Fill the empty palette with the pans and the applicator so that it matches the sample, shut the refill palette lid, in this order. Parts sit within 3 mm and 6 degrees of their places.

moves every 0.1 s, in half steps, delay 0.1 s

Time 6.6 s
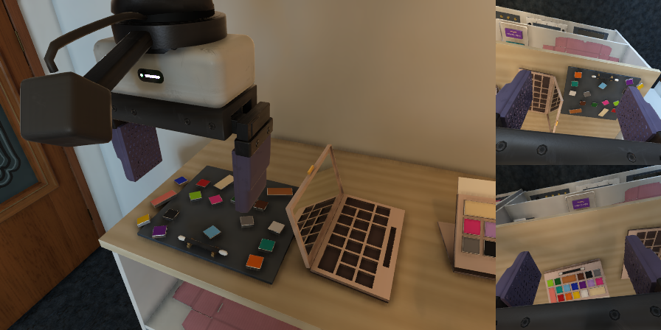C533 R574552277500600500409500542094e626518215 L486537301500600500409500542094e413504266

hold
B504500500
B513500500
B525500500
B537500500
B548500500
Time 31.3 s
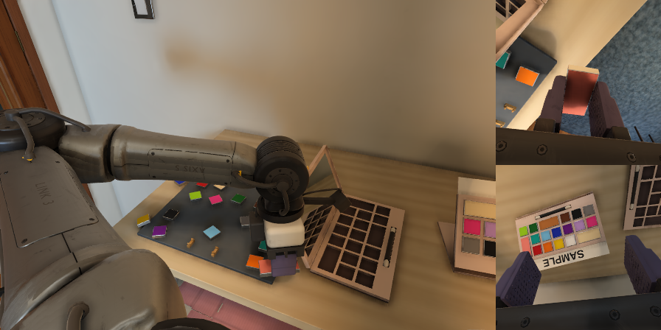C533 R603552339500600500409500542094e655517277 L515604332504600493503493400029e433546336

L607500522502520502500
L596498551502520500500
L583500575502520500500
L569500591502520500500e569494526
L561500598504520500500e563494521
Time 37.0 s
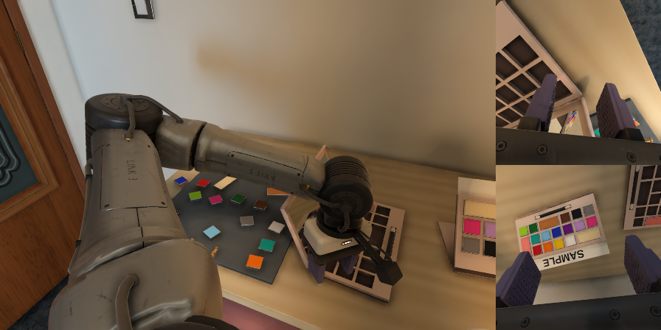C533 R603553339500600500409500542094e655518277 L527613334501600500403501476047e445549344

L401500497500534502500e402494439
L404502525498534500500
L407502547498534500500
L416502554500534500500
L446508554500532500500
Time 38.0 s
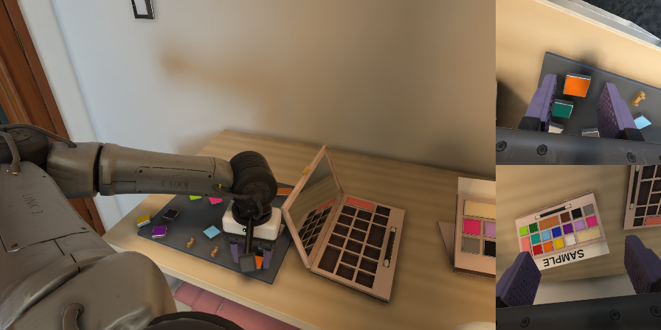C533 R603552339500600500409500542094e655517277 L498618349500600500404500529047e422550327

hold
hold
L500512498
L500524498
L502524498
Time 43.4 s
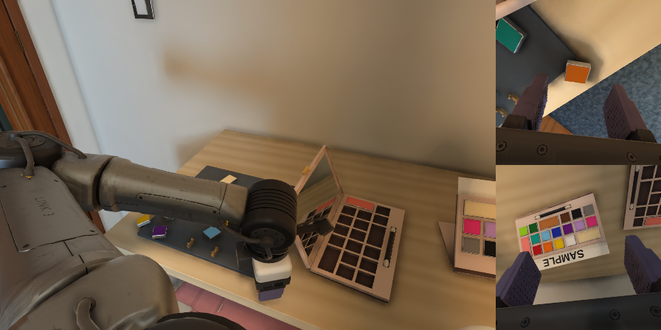C533 R603552339500600500409500542094e655517277 L503614336498598521517521404063e424553328

L501522508
L501540512502500500500
L503536510
L503522506
L502514504
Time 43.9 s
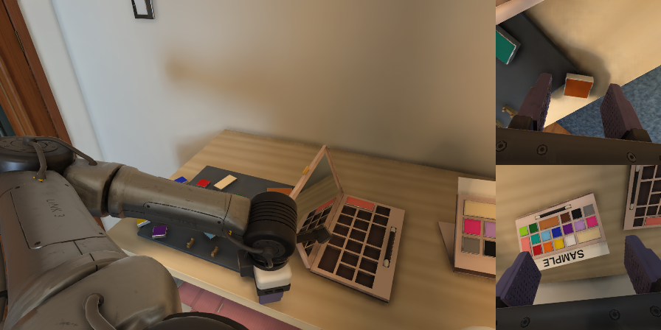C533 R603552339500600500409500542094e655517277 L503622339497597522517522404048e425555330

L500510502500500500460
L500506502500500500460
L500504502500500500461
hold
hold
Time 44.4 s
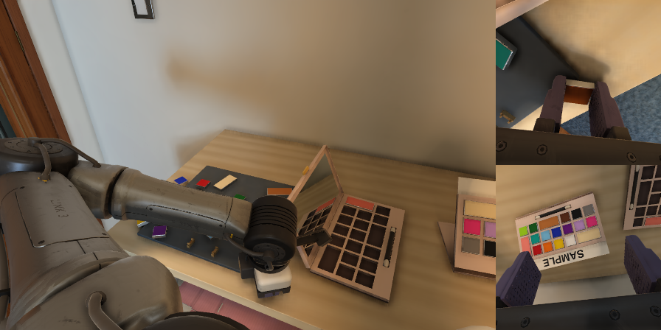C533 R603552339500600500409500542094e655517277 L503623339497597522517522404029e426556330

L500490500
L504478500500502500500
L516472498498506500500e515482512
L534476494496510502500
L557480489494514503500
L573486486492518503500
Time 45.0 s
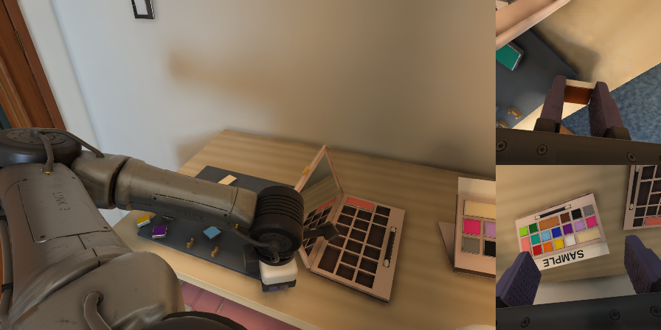C533 R603552339500600500409500542094e655517277 L508618338497598521511521403029e432553336

L587492488493522505500
L593496500493522505500
L589496524493522505500e594490546
L578496549493522505500
L564496569493522505500
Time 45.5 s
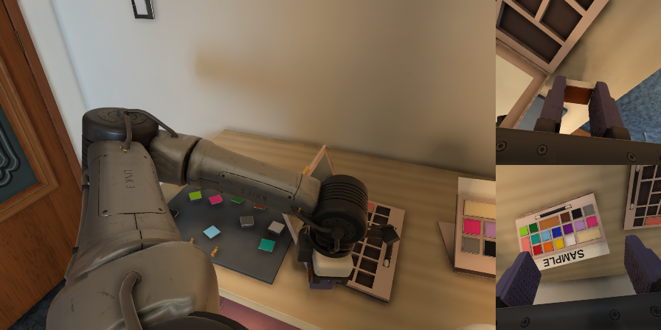C533 R603552339500600500409500542094e655517277 L531616340496599514491514401029e456551349

L553496578493522505500
L546494585494522505500
L540496590497522506500
L538498590497522506500e552492512
L538502588495522507500e556494512
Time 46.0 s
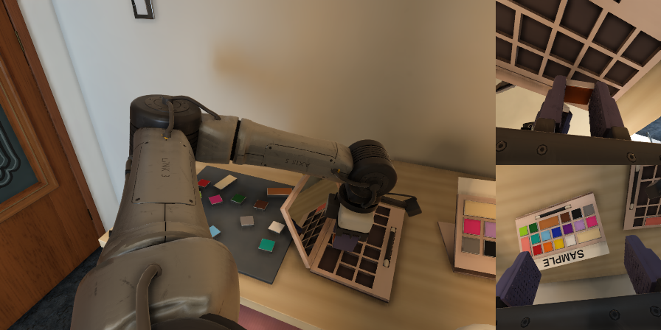C533 R603552339500600500409500542094e655517277 L545615362493599509470506405029e470550353

L533506579495522507500
L527510563497522506500
L519514544499518506500
L511514529498512504500
L504512516500506502500
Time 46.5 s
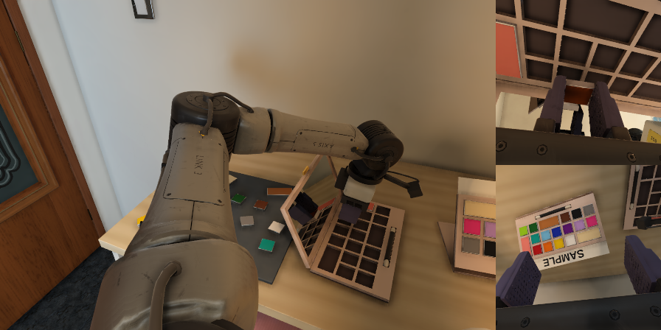C533 R603552339500600500409500542094e655517277 L552617379488599506453500412029e482552354

L501508506
L498506500
L500504498
hold
L500502500
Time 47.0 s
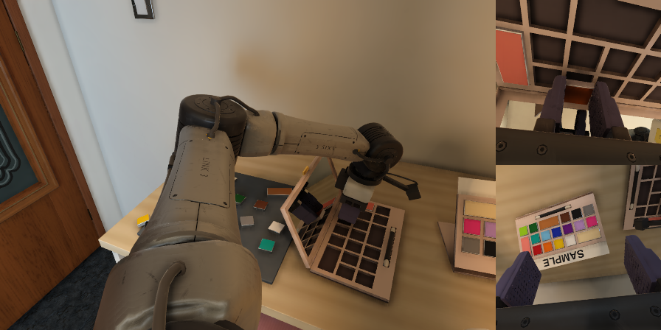C533 R603552339500600500409500542094e655517277 L552619380488599507452500412029e482552354

hold
hold
hold
L500504500
L500510500
L500514500
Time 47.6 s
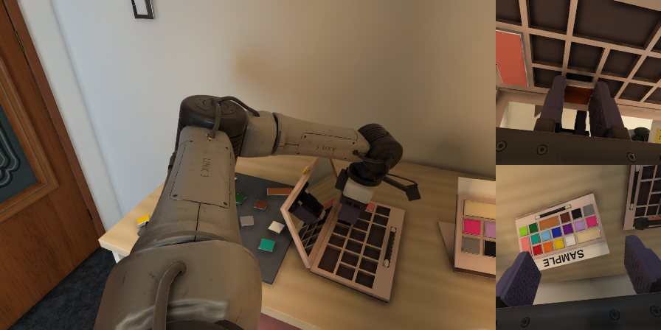C533 R603552339500600500409500542094e655517277 L552620380488599507452500412029e482553354

L500512500
L500508500
hold
hold
hold
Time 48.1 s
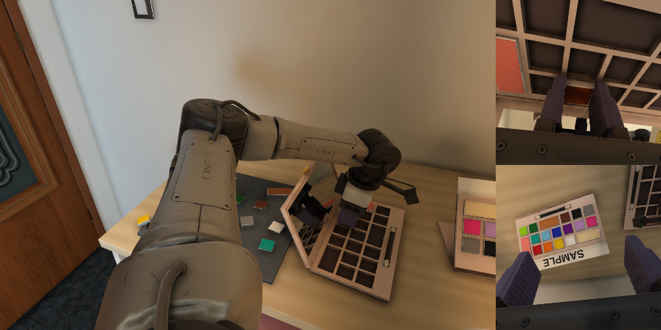C533 R603552339500600500409500542094e655517277 L552622380488599507452500412029e482554354

L500502500500502500510
L500506500500502500508
hold
hold
hold
hold
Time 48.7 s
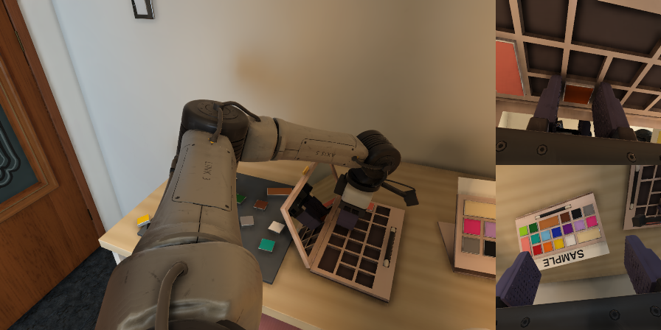C533 R603552339500600500409500542094e655517277 L552623380488599507451500413037e483554354

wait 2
L500488500
L500476500500496500510
L502462500500484500500
L504454498498472500500
L509436495498462498500
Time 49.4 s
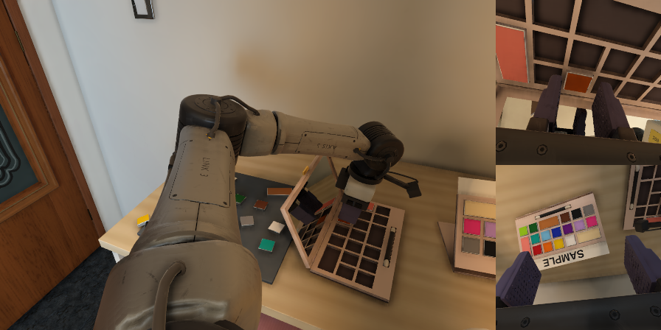C533 R603552339500600500409500542094e655517277 L553615380488599505461500408037e482551354

L513420492500456498500
L517406490500446498500
L521398488500438498500e510448497
L528400483500434498500e518446496
L532408478500432498500
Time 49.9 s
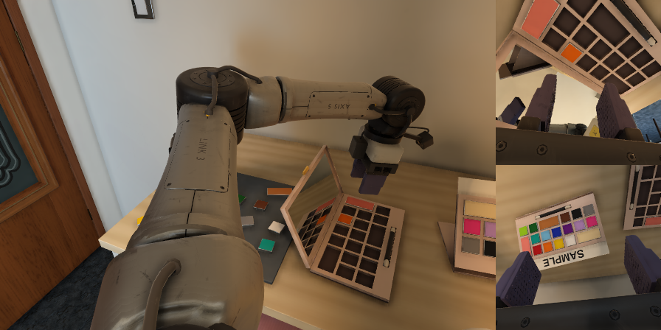C533 R603552339500600500409500542094e655517277 L558590377489599499512500401047e485539354

L511442475500434498500
L479474478502434498500
L437492491502432498500
L406498505502432498500
L395500512502432498500
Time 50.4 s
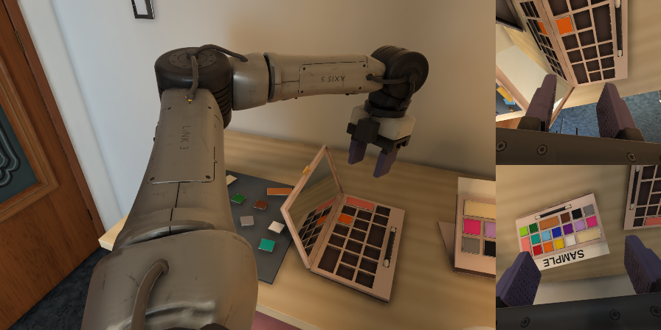C533 R603552339500600500409500542094e655517277 L545582373494600494573500431047e473535352

L395502514502432498500
L395500516502434498500e404500471
L393500516502434500500e405500464
L395500516502434500500e415504463
L397502514502434500500
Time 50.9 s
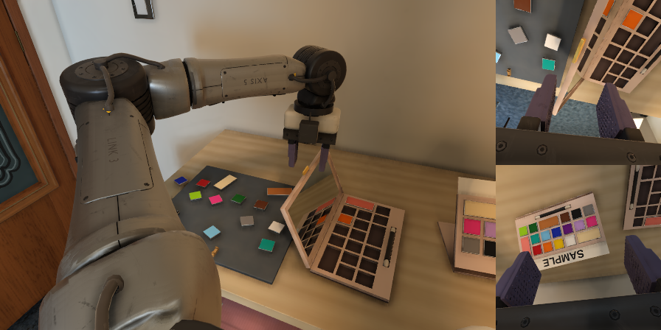C533 R603553339500600500409500542094e655517277 L520582377499600494598500481047e447536344

L405506513504434500500
L421518509504432502500
L460552501502432502500
L497588494502434502500
L515606492502434502500e509526509
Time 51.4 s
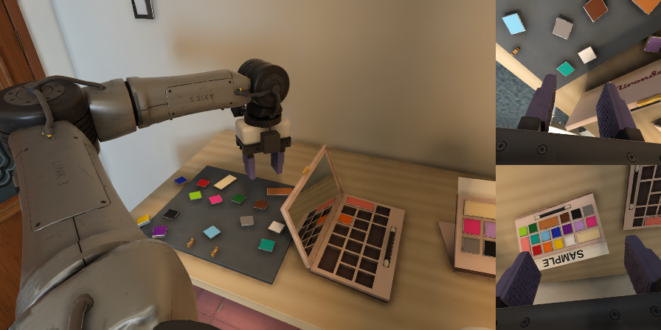C533 R603552339500600500409500542094e655517277 L505593378501600497591500542047e434542337

L515604492502436502500
L511590493502442502500
L509576493502450502500
L508554497502458502500
L504536500502466502500
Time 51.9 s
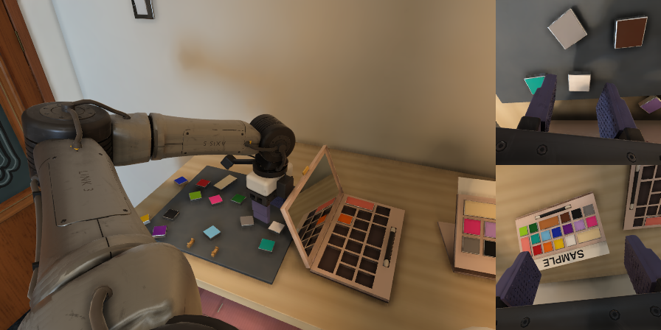C533 R603552339500600500409500542094e655517277 L508615377500600500559500581047e438549340

L502518500500480500500
L502506500500494500500
L500500500
hold
hold
hold
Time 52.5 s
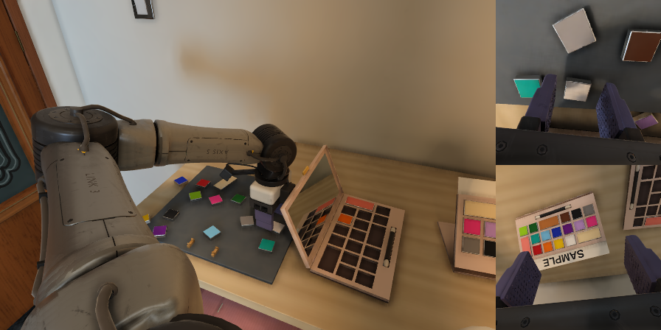C533 R603552339500600500409500542094e655517277 L508618377500600500551500586047e438550340

L500512500
L500522502
L500524500
L500518500500500500460
L500510500500500500460
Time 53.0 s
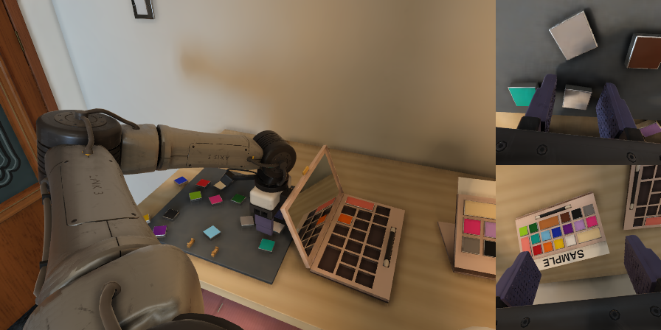C533 R603552339500600500409500542094e655517277 L508622377500600500551500586047e439551340

L500504502500500500460
L500502500
L500502500500500500462
hold
hold
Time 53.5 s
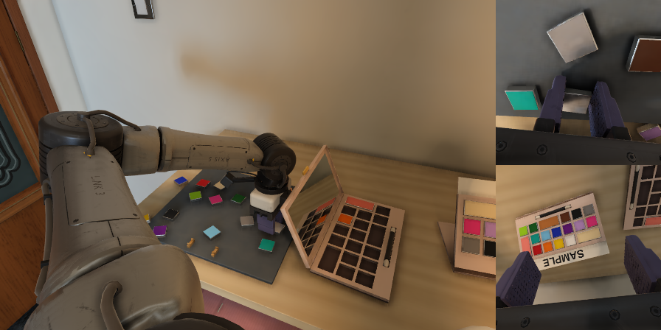C533 R603552339500600500409500542094e655517277 L508623377500600500551500586029e439552340

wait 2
L500488500
L498474500
L496466502
Re500500500 L491462505e491480495
L483450510
L474438515
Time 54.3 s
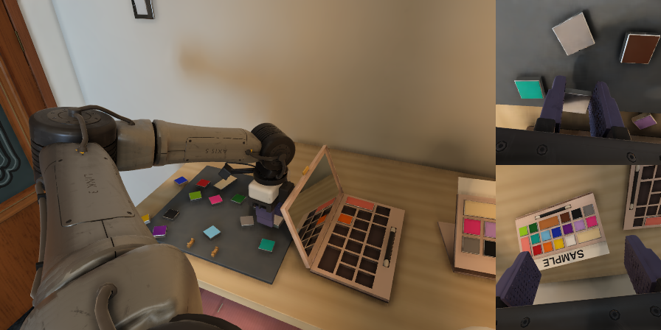C533 R603552339500600500409500542094e655517277 L506615378500600500551500586029e437548339

L460442519
L447454516
L440474487
L442492452
L450502429
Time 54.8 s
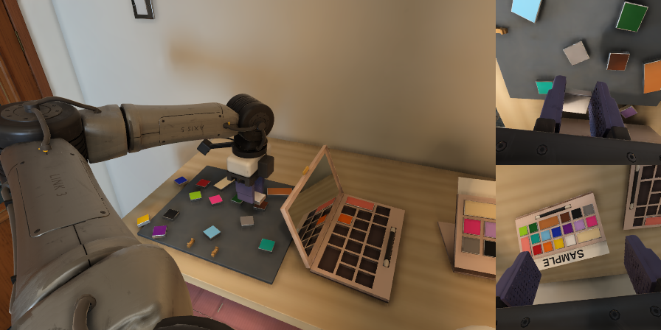C533 R603552339500600500409500542094e655517277 L494603378500600500551500586029e426546330

L459502420
L470500417
L486500415
L509500416498504500500
L529500420498510500500
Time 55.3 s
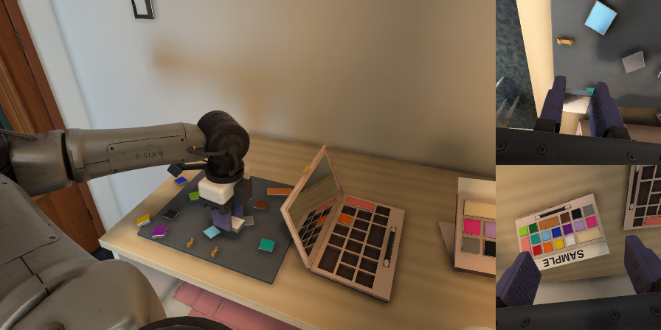C533 R603552339500600500409500542094e655517277 L486603356500600500552500586029e414549318

L548500430500524500500e514492515
L561500437500542500500e528490535
L570500446498566500500e546486551
L575502451498584498500
L578498459500590498500
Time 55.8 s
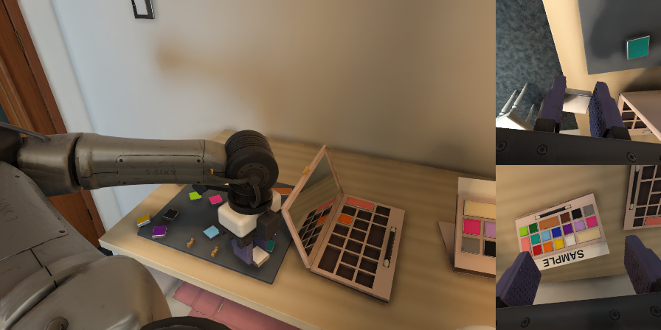C533 R603553339500600500409500542094e655518277 L501604339499600500581501559029e423546327

L580500463500592500500
L584500474500592500500e590484566
L585500486498590498500e589482558
L584500509498590498500
L578500527500592500500
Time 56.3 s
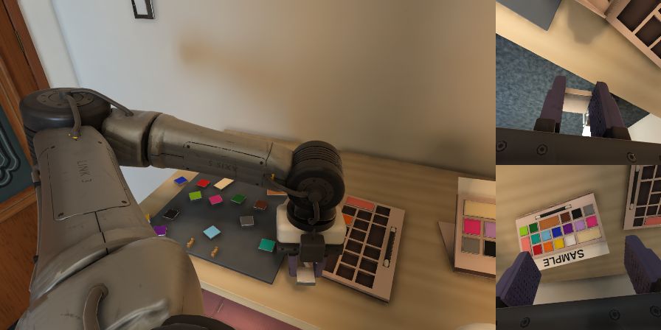C533 R603553339500600500409500542094e655518277 L523604332500600500597500477029e446543344

L568498549500592498500
L556502566500592498500e551494520
L543506576500592500500
L537514578502592500500
L533528575502592498500
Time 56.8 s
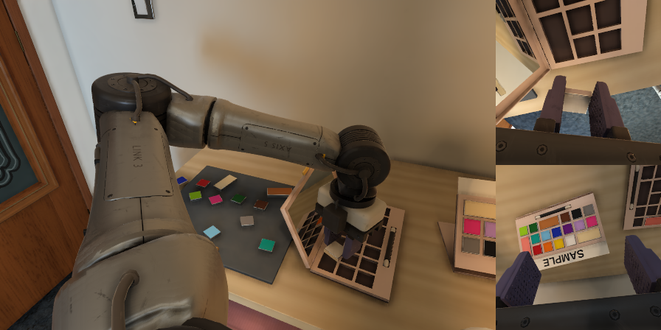C533 R603552339500600500409500542094e655517277 L539604347499600499546500411029e460543350

L530540569500592498500
L522546556500590500500e533518510
L516548538502584500500
L509540523502568500500
L503530512500550500500
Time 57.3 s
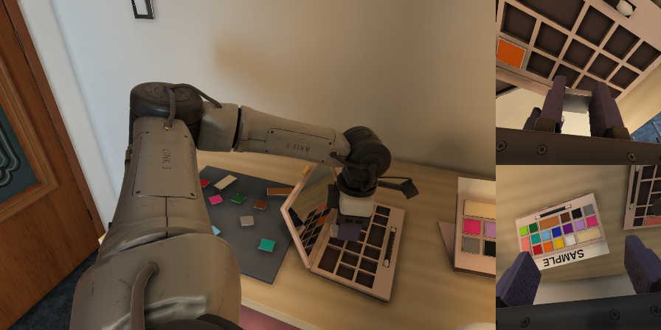C533 R603552339500600500409500542094e655517277 L546615362500600500468500405029e468548352

L501516506500528498500
L500510502500510500500
L500506500
L500504500500500500500
hold
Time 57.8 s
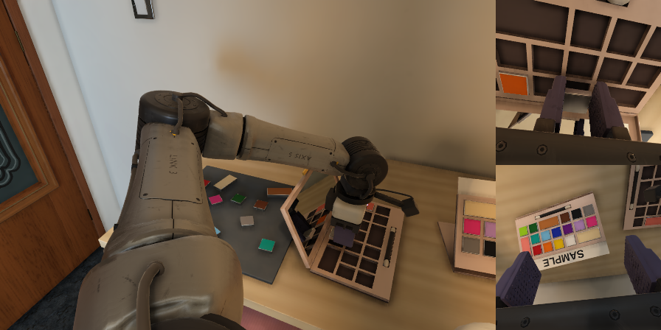C533 R603552339500600500409500542094e655517277 L546619363500600500451500413029e468550352

hold
L500500500
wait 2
L502506500
L502514500
L502516500
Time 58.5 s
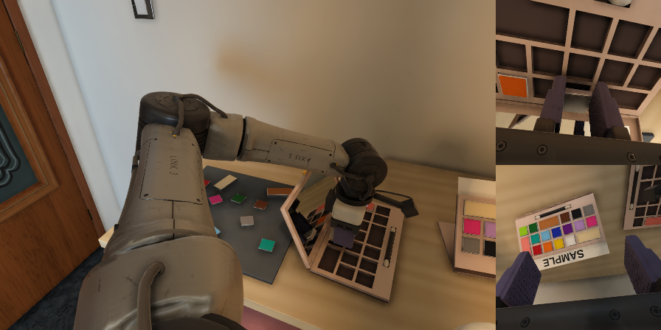C533 R603552339500600500409500542094e655517277 L546621363500600500451500413029e469551352

L500514500
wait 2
L500500500
hold
L500500500500500500510
L500504500500500500508
L500506500
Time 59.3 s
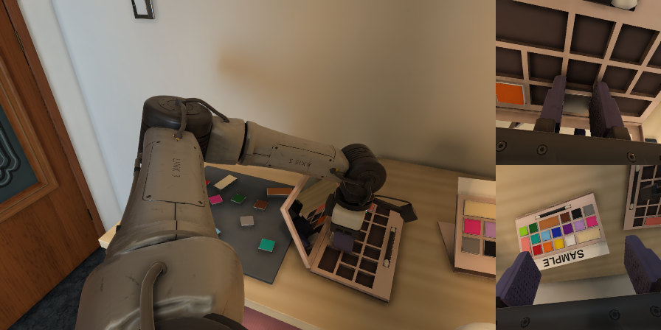C533 R603552339500600500409500542094e655517277 L546623363500600500452500413029e469552352

hold
hold
hold
hold
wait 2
L500488500
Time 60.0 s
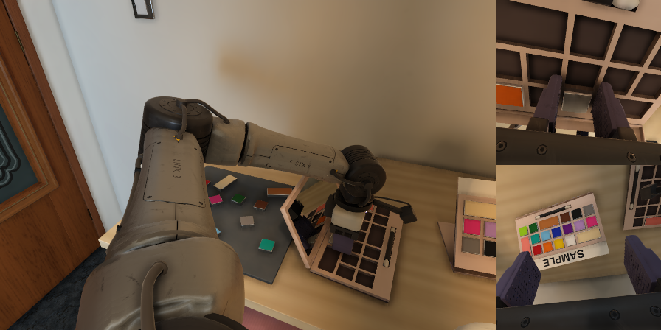C533 R603552339500600500409500542094e655517277 L546623363500600500452500413037e469552352

L500476500500500500504
L497464494
L492454487
L487440473e479464494
L479432458e473460491
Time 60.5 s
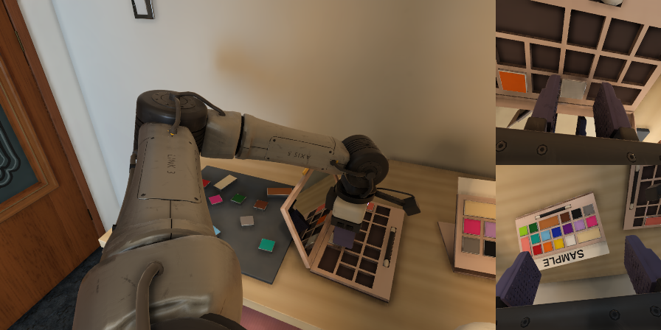C533 R603552339500600500409500542094e655517277 L545613360500600500452500413041e466546352

L471436437e460462486
L463448420
L455468408500498500500
L449484407
L434496417
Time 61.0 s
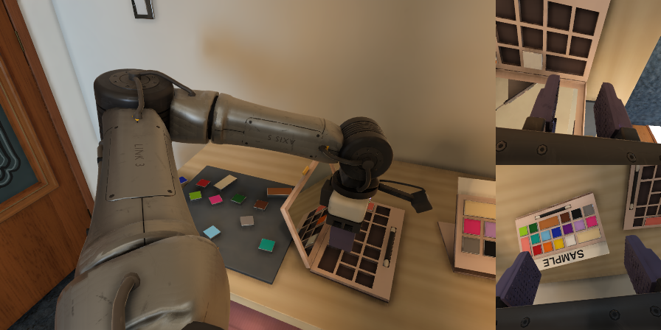C533 R603552339500600500409500542094e655518277 L536601341500600501452501412041e454540347

L418500433
L404502469e404506449
L398502506
L400500538
L408502559498498502500
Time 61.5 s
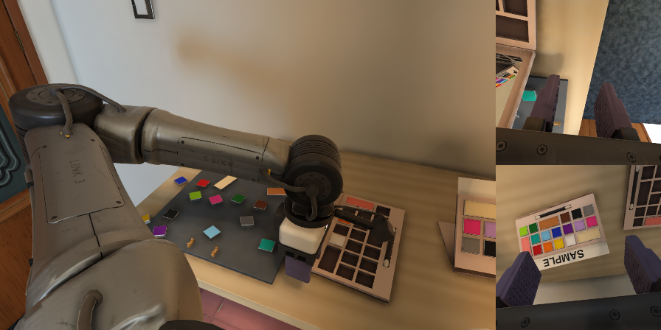C533 R603552339500600500409500542094e655517277 L512601333501600500452501412041e428543332

L420500574
L429500585
L438500590
L442500595
L447500599e498498496
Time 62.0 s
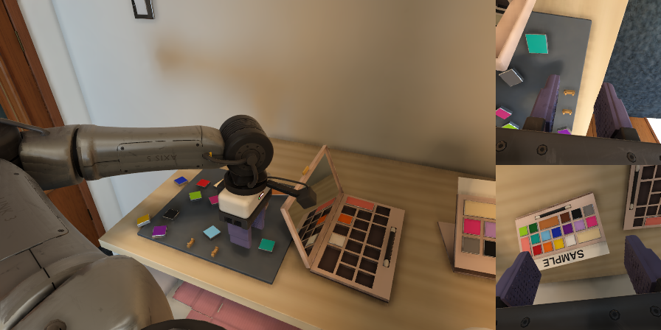C533 R603552339500600500409500542094e655517277 L492601354500600499453499412041e417547322

L451500602502498500500e507494507
L457500603e514490515
L460500605
L462502605
L462506605
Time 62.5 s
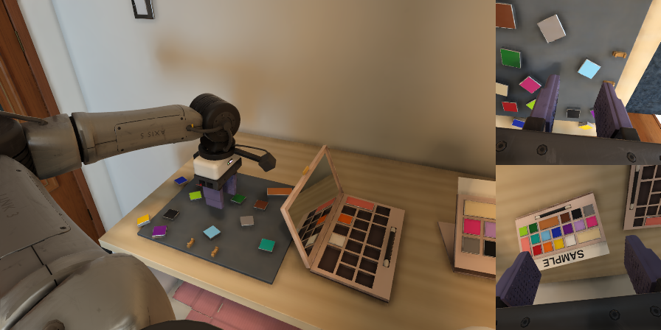C533 R603553339500600500409500542094e655517277 L479601381500600499454500411041e421545326

L464512605
L466518605502498502500
L467530600
L468542594
L474550575
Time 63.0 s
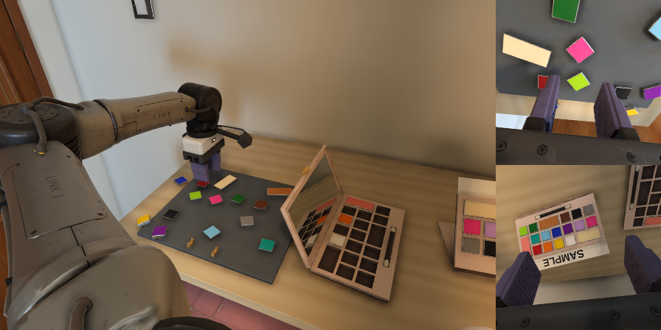C533 R603552339500600500409500542094e655517277 L469606408500600500455500411041e434547337

L482552556
L492546535
L498536520
L501520510
hold
